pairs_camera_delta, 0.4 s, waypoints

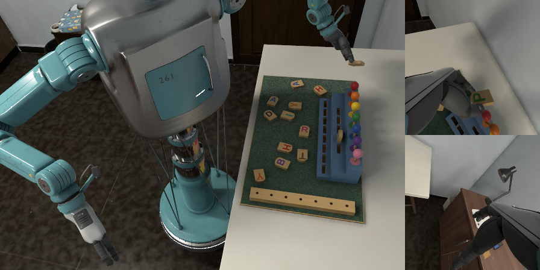R -258 281 914, 12 62 77, 52 62 -58, 96, tips 15 -12 123, 21 106 124, 4 106 125. L 567 -280 1305, 33 90 -30, -55 -7 -83, 19, tips 16 -23 124, 15 -70 125, 6 -45 63. Camera 1086, -12 -62 -77

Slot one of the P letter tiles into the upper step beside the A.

R: position x=+0 y=+0 z=+0 | L: position x=-24 y=+13 z=-45 rotation rx=-22.0 ry=-26.7 rz=-1.1 grip=-14 thumb thumb_x=+0 thumb_y=-5 thumb_z=-1 index index_x=+0 index_y=+5 index_z=-1 middle middle_x=+0 middle_y=+0 middle_z=+2
